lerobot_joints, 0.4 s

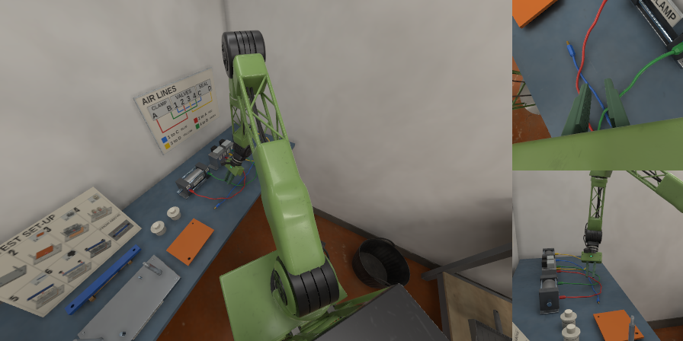R joints 5 51 123 -119 -37 8, 683 70 79, -15 54 -83, 96 30 2, 24. Torso joints 805. Base. Head -23 47. Camera 13 163 877, 63 -27 -73, -39 -92 0
{"j1.pos": 5.3, "j2.pos": 51.3, "j3.pos": 122.6, "j4.pos": -118.8, "j5.pos": -36.8, "j6.pos": 7.8, "grip.pos": 23, "t1.pos": 805.3, "forward.pos": 0.0, "left.pos": 0.0, "turn_left.pos": 0.0, "pan.pos": -23.1, "tilt.pos": 46.7}

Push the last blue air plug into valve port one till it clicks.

{"j1.pos": 0.3, "j2.pos": 52.8, "j3.pos": 127.6, "j4.pos": -116.8, "j5.pos": -33.8, "j6.pos": -0.8, "grip.pos": 23, "t1.pos": 805.3, "forward.pos": 0.0, "left.pos": 0.0, "turn_left.pos": 0.0, "pan.pos": -23.1, "tilt.pos": 46.7}
